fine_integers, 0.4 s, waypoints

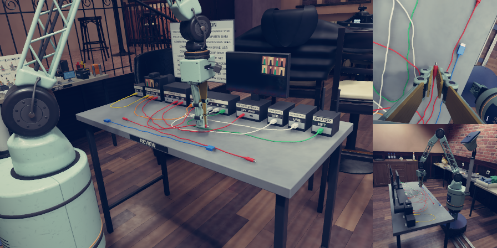R 544 -194 75, 1 -1 -100, -98 -19 -1, 10. Base. Camera -251 -874 466, 67 65 -36, 67 -74 -8
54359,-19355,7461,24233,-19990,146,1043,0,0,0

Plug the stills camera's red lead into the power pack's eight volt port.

58952,-9839,7520,28880,-12399,7,0,-23,42,1
